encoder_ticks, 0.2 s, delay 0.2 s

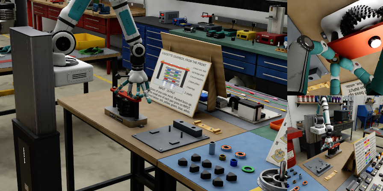R joints 22 22 135 0 22 -35, 395 -138 137, 1 0 -100, 98 21 1, 14, tips 0 -15 133, 113 -37 128, 9 12 132, -9 12 133, -115 -37 127. Torso joints 839. Base. Camera -803 -1834 817, 56 77 -31, 81 -59 2
2304,2304,3588,2052,2296,1650,14,0,-15,133,113,-37,128,9,12,132,-9,12,133,-115,-37,127,839,0,0,2048

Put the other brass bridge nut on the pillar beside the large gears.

2300,2305,3588,2050,2299,2216,0,0,-11,130,114,-37,128,8,10,131,-7,10,131,-117,-37,125,839,0,0,2048
